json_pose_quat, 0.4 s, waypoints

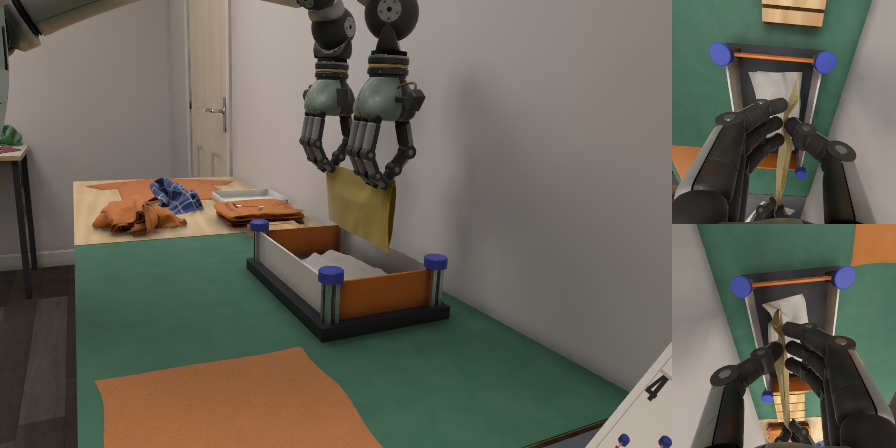R 636 -174 217, 0 1 -100, -100 0 0, 1, tips 0 -10 143, 23 7 145, 0 9 146, -23 7 146. L 637 15 216, 0 0 -100, 100 1 0, 1, tips 0 9 144, 23 -5 146, 0 -9 147, -23 -5 146. Base. Camera 223 -854 330, 43 87 -23, 90 -44 4
{"right": {"position": [0.636, -0.174, 0.217], "rotation": [0.001, -0.709, 0.706, 0.004], "gripper": 0.001, "thumb": [0.000, -0.010, 0.143], "index": [0.023, 0.007, 0.145], "middle": [0.000, 0.009, 0.146], "ring": [-0.023, 0.007, 0.146]}, "left": {"position": [0.637, 0.015, 0.216], "rotation": [0.000, 0.705, 0.709, -0.003], "gripper": 0.001, "thumb": [0.000, 0.009, 0.144], "index": [0.023, -0.005, 0.146], "middle": [0.000, -0.009, 0.147], "ring": [-0.023, -0.005, 0.146]}, "base": [0.000, 0.000, 0.000]}

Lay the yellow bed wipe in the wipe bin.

{"right": {"position": [0.673, -0.174, 0.173], "rotation": [0.003, -0.708, 0.706, 0.001], "gripper": 0.000, "thumb": [0.000, -0.008, 0.142], "index": [0.023, 0.008, 0.145], "middle": [0.000, 0.006, 0.145]}, "left": {"position": [0.674, 0.016, 0.172], "rotation": [0.002, 0.705, 0.709, -0.001], "gripper": 0.000, "thumb": [0.000, 0.004, 0.142], "index": [0.023, -0.006, 0.146], "middle": [0.000, -0.005, 0.146], "ring": [-0.023, -0.004, 0.145]}}
